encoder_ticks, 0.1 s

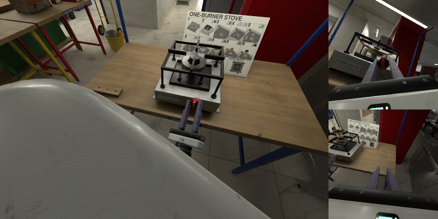R joints 106 102 -84 127 -78 53 -1, 456 -334 1112, 73 39 -56, 47 -88 0, 26. L joints 11 21 -71 98 -94 -93 -51, 448 149 908, 87 33 37, 12 -87 48, 39. Torso joints 340. Base. Camera 127 46 1300, 46 37 -81, 63 -78 0
3255,3204,1093,3498,1158,2652,2041,26,2175,2291,1237,3163,978,991,1471,39,340,0,0,2048

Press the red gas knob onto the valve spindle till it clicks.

3255,3204,1092,3498,1159,2651,2040,26,2179,2206,1242,3028,945,936,1438,29,340,0,0,2048
